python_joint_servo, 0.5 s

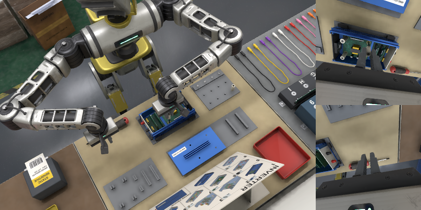R joints 91 64 -84 122 -86 96 -125, 368 -250 121, 0 0 -100, 5 -100 0, 11. L joints 96 19 -94 104 -85 86 -92, 379 12 99, 0 0 -100, 5 -100 0, 13. Torso joints 341. Base. Camera 835 -209 1155, -43 17 -89, 48 87 -7
right.servo_j([1.584, 1.119, -1.460, 2.121, -1.502, 1.670, -2.184])
right.gripper.move(0.011)
left.servo_j([1.671, 0.325, -1.639, 1.824, -1.487, 1.509, -1.598])
left.gripper.move(0.013)
torso.move(0.341)
base.move(0.000, 0.000, 0.000)

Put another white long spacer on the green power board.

right.servo_j([1.582, 1.120, -1.461, 2.122, -1.503, 1.668, -2.184])
left.servo_j([1.666, 0.322, -1.644, 1.818, -1.493, 1.502, -1.602])
left.gripper.move(0.000)
